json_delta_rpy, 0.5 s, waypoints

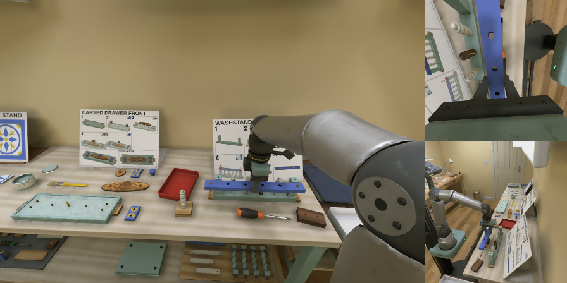R 463 26 141, 1 0 -100, -100 1 -1, 33. Camera 22 154 584, 86 3 -52, 4 -100 0

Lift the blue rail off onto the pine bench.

{"arm": {"position": {"x": -64.0, "y": 61.0, "z": -68.4}, "rotation": {"roll": 0.1, "pitch": 0.4, "yaw": 0.0}, "grip": 0.21}}
